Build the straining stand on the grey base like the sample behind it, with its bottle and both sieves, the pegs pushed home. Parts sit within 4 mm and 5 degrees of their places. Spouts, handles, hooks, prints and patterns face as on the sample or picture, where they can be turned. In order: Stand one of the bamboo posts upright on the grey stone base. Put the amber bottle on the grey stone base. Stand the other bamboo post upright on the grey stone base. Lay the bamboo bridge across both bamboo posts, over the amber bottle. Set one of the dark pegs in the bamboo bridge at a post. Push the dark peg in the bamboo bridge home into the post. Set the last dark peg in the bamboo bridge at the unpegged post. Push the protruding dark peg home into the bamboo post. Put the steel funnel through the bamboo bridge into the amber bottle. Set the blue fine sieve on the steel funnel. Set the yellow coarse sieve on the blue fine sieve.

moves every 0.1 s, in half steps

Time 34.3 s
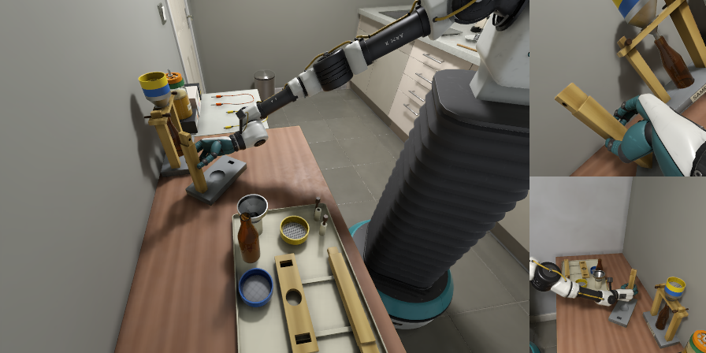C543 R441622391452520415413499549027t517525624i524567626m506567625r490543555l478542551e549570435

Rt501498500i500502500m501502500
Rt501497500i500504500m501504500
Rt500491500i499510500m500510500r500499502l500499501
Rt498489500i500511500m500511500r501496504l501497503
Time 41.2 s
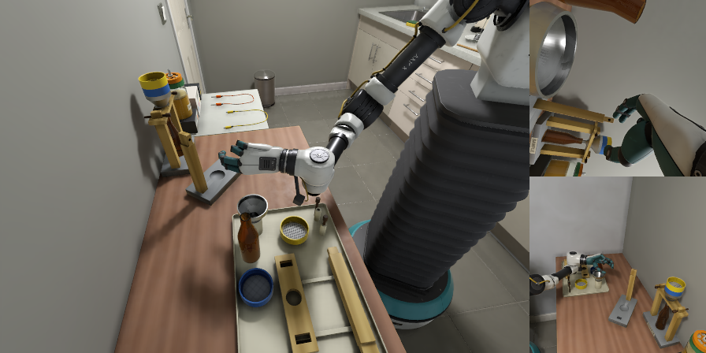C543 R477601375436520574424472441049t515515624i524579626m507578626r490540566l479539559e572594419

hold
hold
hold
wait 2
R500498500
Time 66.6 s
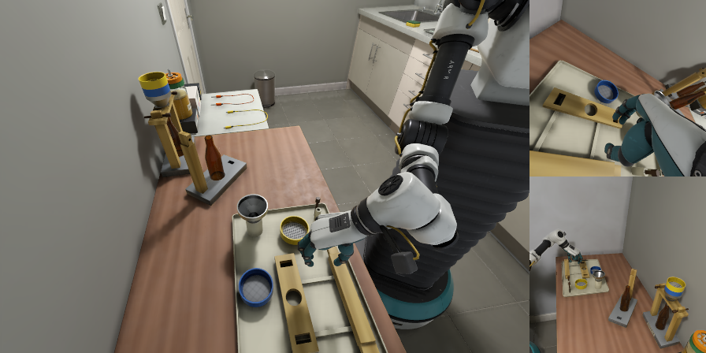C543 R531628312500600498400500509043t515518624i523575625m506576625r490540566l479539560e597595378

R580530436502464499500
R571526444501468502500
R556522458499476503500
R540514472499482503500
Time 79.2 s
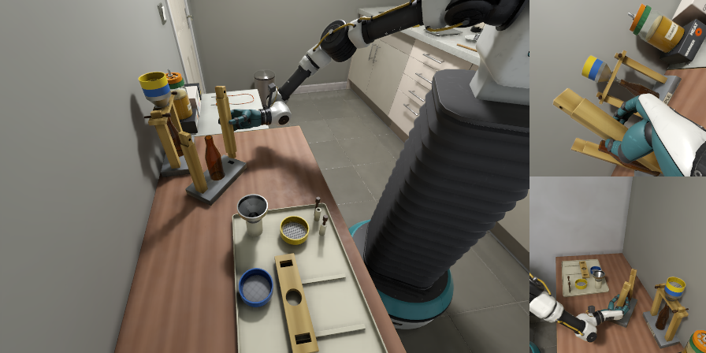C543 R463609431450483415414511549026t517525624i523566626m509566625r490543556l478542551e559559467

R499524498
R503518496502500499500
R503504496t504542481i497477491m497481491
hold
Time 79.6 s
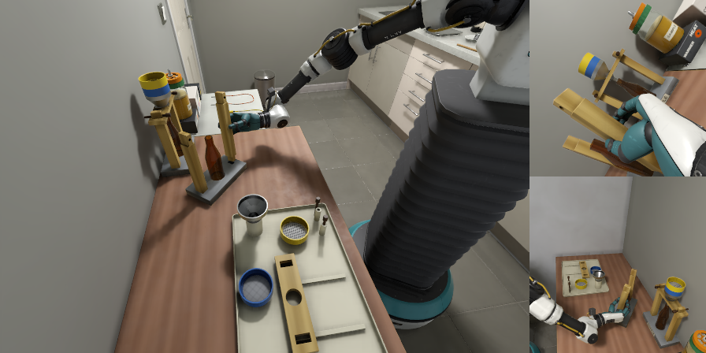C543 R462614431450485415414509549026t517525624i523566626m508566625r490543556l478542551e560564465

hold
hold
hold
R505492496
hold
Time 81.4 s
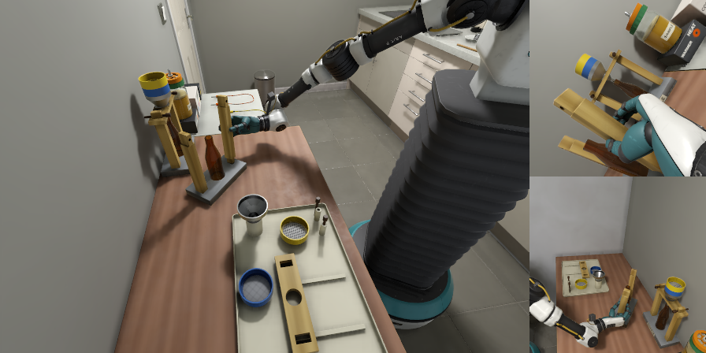C543 R462618434451483414413507548026t516525624i523566626m507566625r490543556l478542551e561571458

R502494495507500501500
R503494483514500502500
R507494472519500502500
R508494465522500501500
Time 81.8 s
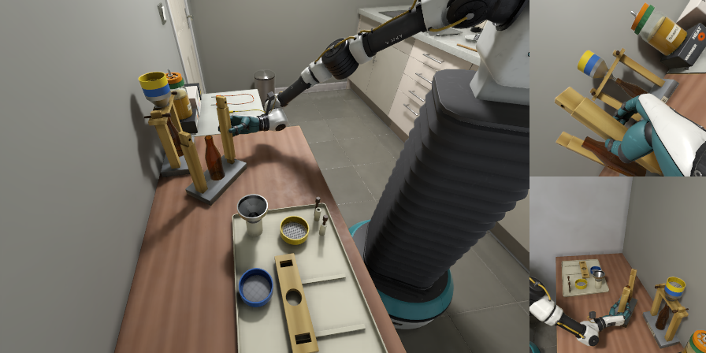C543 R462618431451489413413502549026t517525624i523566626m507565625r490543556l478542551e560569460

R509498467520500500500t503541481m498481492
R505498478513500500500
hold
hold
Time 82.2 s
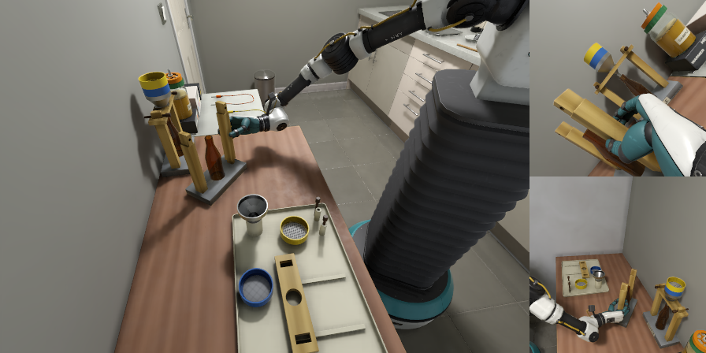C543 R462618427451497413413497549026t516525624i523566626m506566625r490543556l478542551e560567462

R505498497
hold
hold
R504506498
R504516498
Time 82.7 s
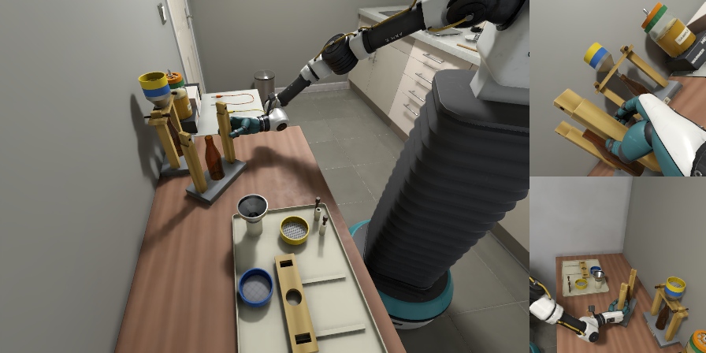C543 R462619427452497413413497549026t516525624i523566626m506566625r490543556l478542551e560567462

R504524498500502500500
R504526498
R504526498t503541481
R505524497500500500500
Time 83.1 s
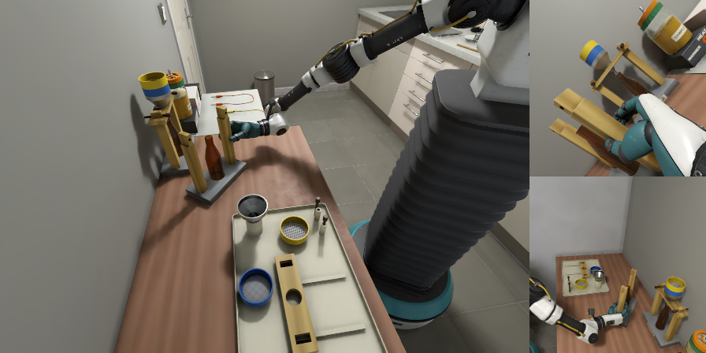C543 R462623427451496413413496549026t518525624i523566626m506565625r490543556l478542551e561572457

R505518497
R506512499
R506500499t498541481
R506488499
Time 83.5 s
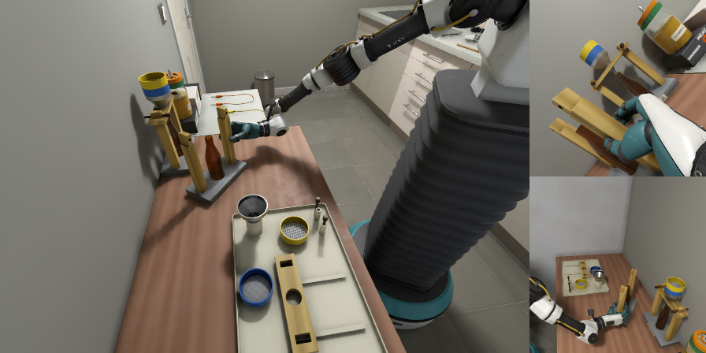C543 R462623427451496413413496549026t519525624i523566626m506566625r490543556l478542551e560574455

R505488497
hold
R505490497501500502500
hold
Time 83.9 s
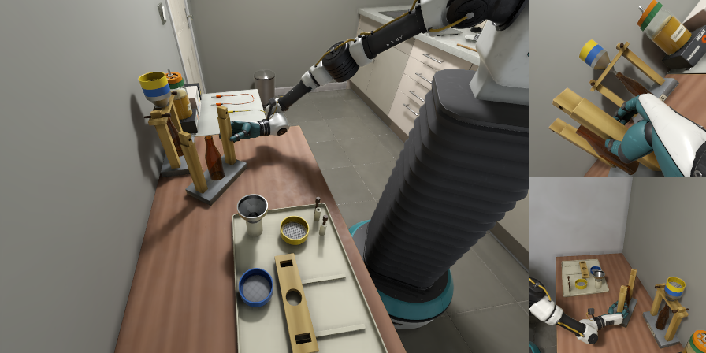C543 R462623428451496413413496549026t517525624i523566626m506566625r490543556l478542551e561572458

hold
R503492496t498522493i500488496m500490496
Rt501500500i501500500m500499500
Rt500498500i500502500m500502500
Rt500497500i499504500m500504500
Rt500492500i499510500m500511500r500499502l500499501
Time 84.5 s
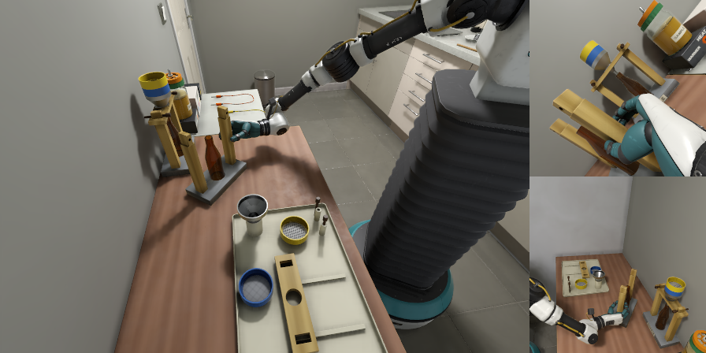C543 R462622428451496413413496549032t517522624i523568626m506568625r490543556l478542551e561572458

Rt499490500i500511500m500511500r500500504l501497503
Rt499494500i501507500r500498506l501498505
Rt499499500m500502500r500499503
Rt499502500r500500502l500500502
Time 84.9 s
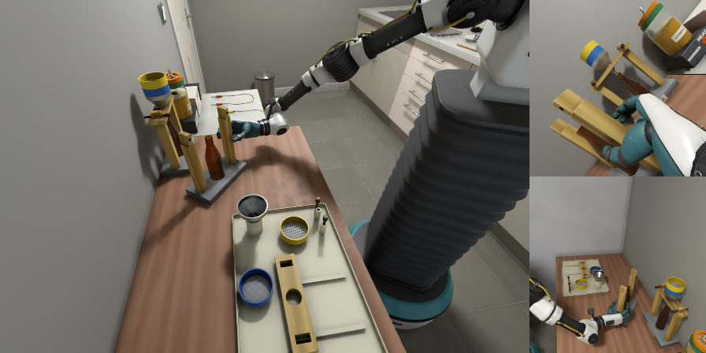C543 R462622428451496413413496549049t516514625i524578626m506578625r490541562l479539555e561572458

Rr500500502l500500503
hold
Rr500500502l500500503
Rr500500502
hold
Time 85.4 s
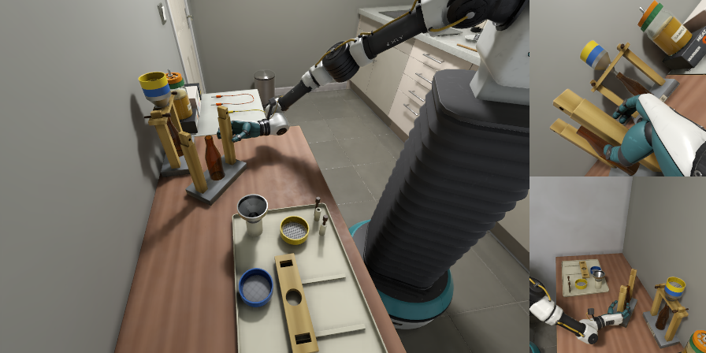C543 R462622428451496413413496549047t515515625i524578626m506578626r490541565l478539559e561572458

Rr500499501
R504494500t500495500i500506500m501506500r500499501
R513494514t500491500i500509500m501510500
R525496530497500499500
R537496540488502497500
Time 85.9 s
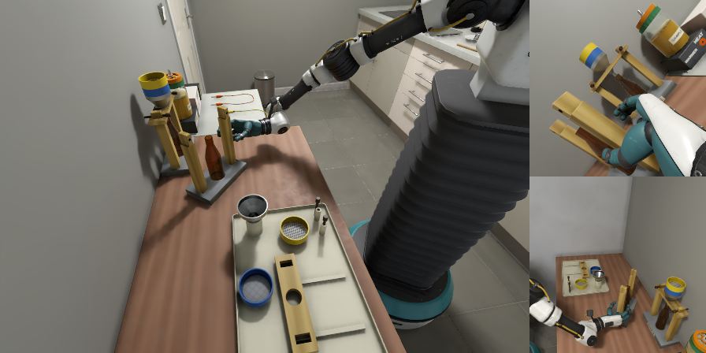C543 R464623431451496413413496549063t515508625i524586626m507586626r490540566l478539559e562571460

R543496540475506494500
R541494525466508494500
R535494508462510494500
R530494497462510494500
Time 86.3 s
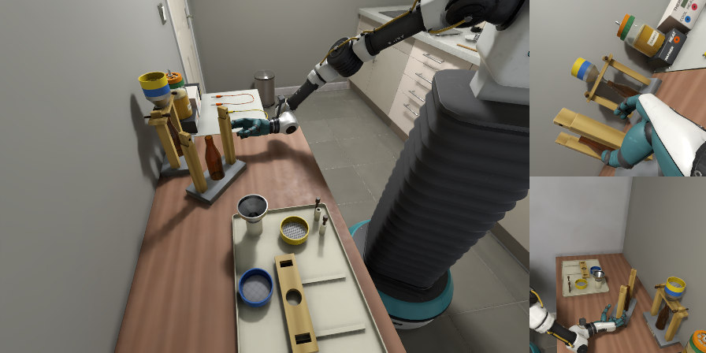C543 R471622437446480418416511553066t515507625i524587626m507587625r490540566l478539559e566571466

R528494494462508494500
R527494492462508494500
R525492488462508494500
R524492486461508492500
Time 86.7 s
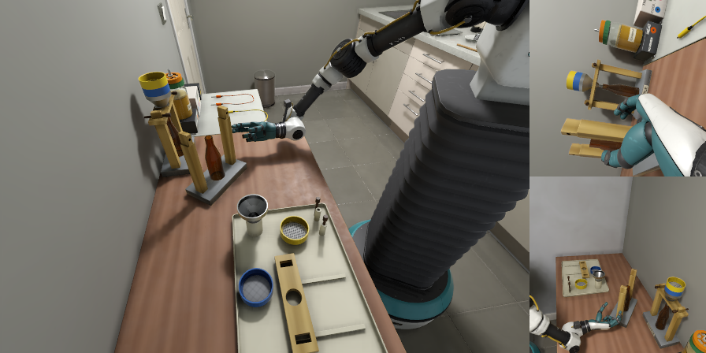C543 R476621436440463429420529553066t515507625i524587626m507587625r490540566l478539559e570573468

R524492484459508493500
R525492482460508495500
R523492478462508494500
R520492477462506494500
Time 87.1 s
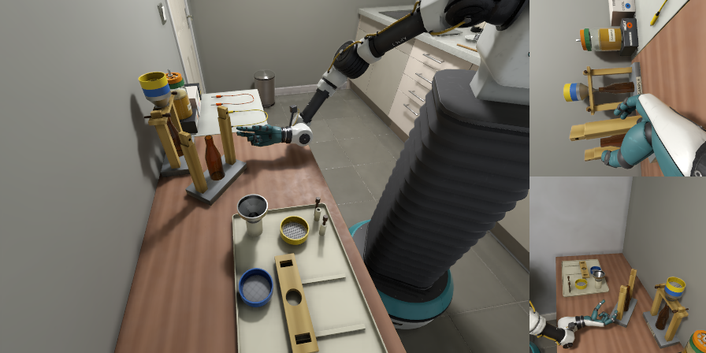C543 R480619434434448445425547546066t515507625i524587626m507587625r490540566l478539559e573574469

R518492476460506495500
R517492474460506495500
R516490473460506495500
R515490471463506496500
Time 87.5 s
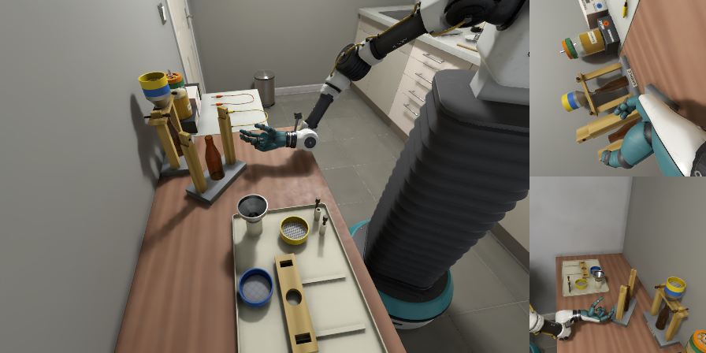C543 R483618430430438464429561534066t515507625i524587626m507587625r490540566l478539559e575576469

R512492470461508496500
R509492467461508496500
R508492465461506496500
R505492464461506496500
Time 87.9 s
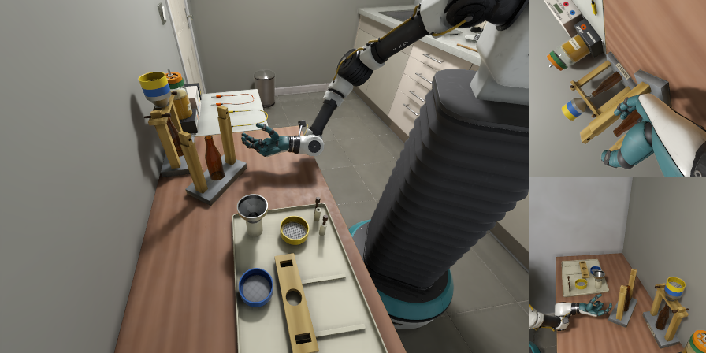C543 R485617425427434486432571520066t515507625i524587626m507587625r490540566l478539559e576580466

R506492466461506496500
R505490464462506498500
R503492463460508499500
R503492463462508498500
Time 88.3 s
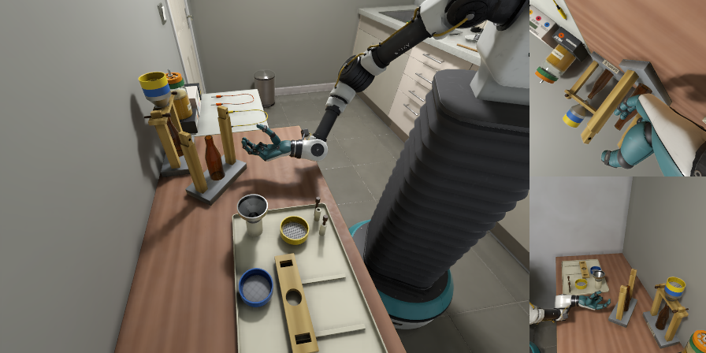C543 R485616420425434508434575503066t515507625i524587626m507587625r490540566l478539559e577584461

R501492460461508496500
R501490460461506496500
R501492460459508497500
R501490460460508499500
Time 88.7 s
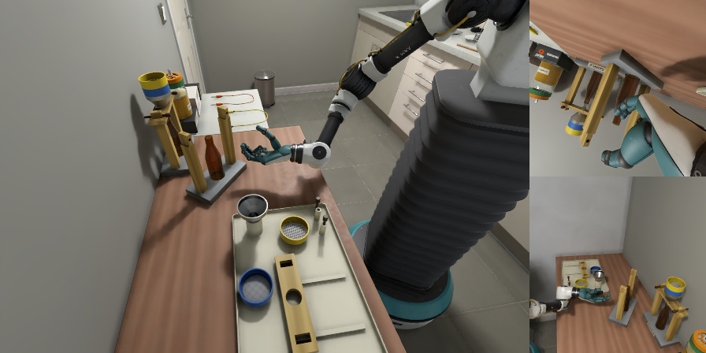C543 R485615413425441529435575485066t515507625i524587626m507587625r490540566l478539559e577588455

R501490460462508498500
R501490460462506498500
R501490460461508496500
R501490460459508497500
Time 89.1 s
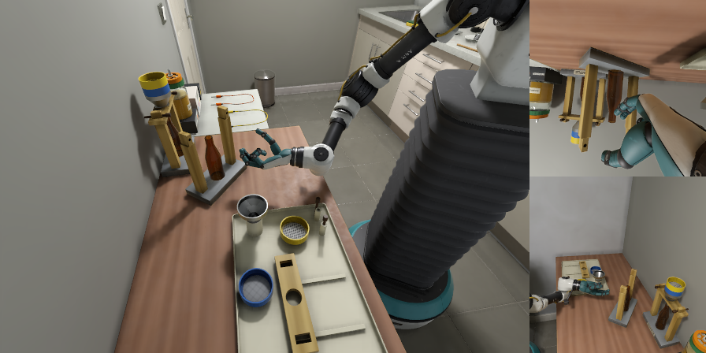C543 R485614406426453548435569469066t515507625i524587626m507587625r490540566l478539559e577592448

R502490457459508497500
R504492456461508496500
R503490454461508496500
R503490454461508496500
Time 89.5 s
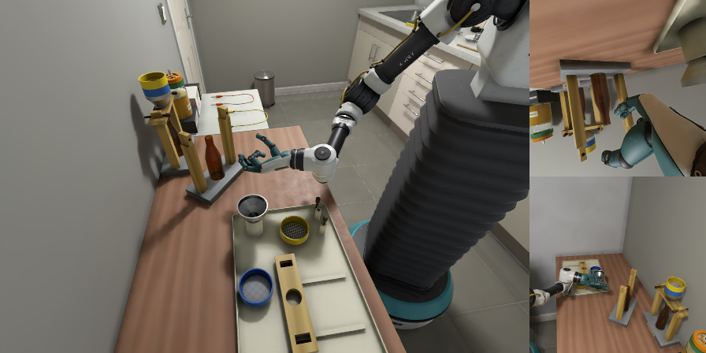C543 R485613398428470563435560454066t515507625i524587626m507587625r490540566l478539559e577594441

R503490454461510496500
R503490454463510497500
R504490452462510498500
R506492451461512496500
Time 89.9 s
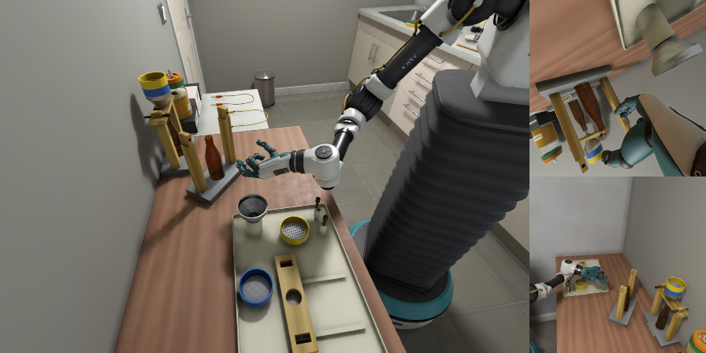C543 R486613390433490573432547444066t515507625i524587626m507587625r490540566l478539559e577596431

R507492450461512496500
R508492447461512496500
R508492447463514497500
R509492445463514497500
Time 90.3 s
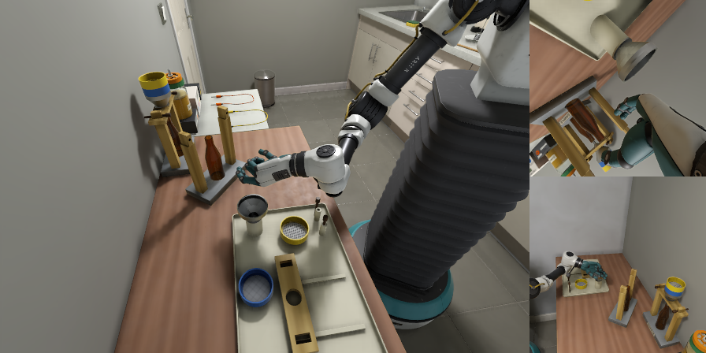C543 R487613380439512579428533439066t515507625i524587626m507587625r490540566l478539559e577598421

R511492444463514497500
R511494444463514497500
R511494444463516496500
R515496442463516496500
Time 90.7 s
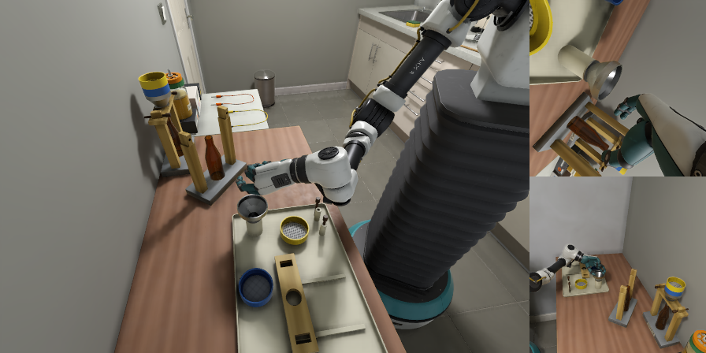C543 R489613368448534579422520440066t515507625i524587626m507587625r490540566l478539559e577597409

R515494442463514496500
R517498446465514496500
R514496454470512497500
R512498465477508498500
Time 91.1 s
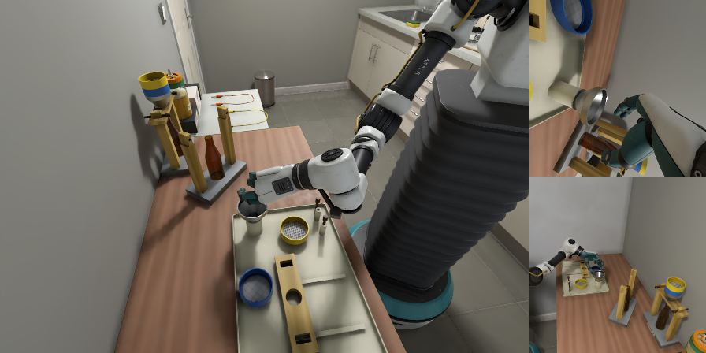C543 R492614357457554573417508445066t515507625i524587626m507587625r490540566l478539559e578596399

R509496476484506499500
R507498488491504500500
hold
R503498501
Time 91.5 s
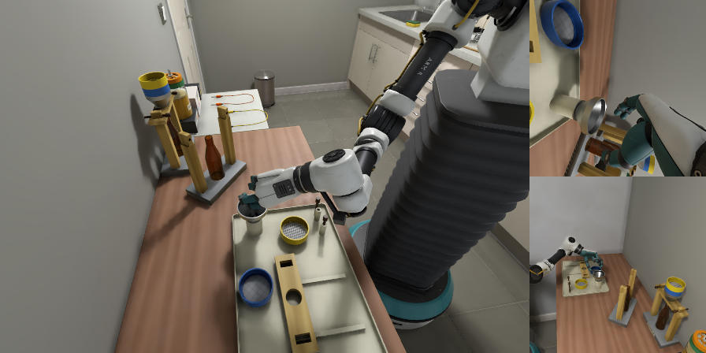C543 R493614354460559570415504447066t515507625i524587626m507587625r490540566l478539559e579595396

hold
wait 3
R502496504
R503498505
hold
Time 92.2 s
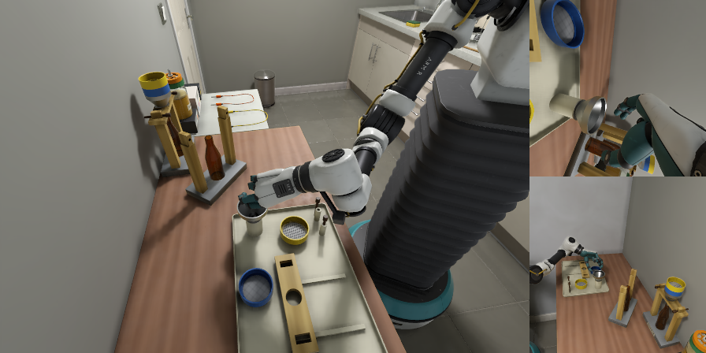C543 R493614354459559570415504447066t515507625i524587626m507587625r490540566l478539559e578595397

hold
hold
R509498476486506498500
R517504452471512494500
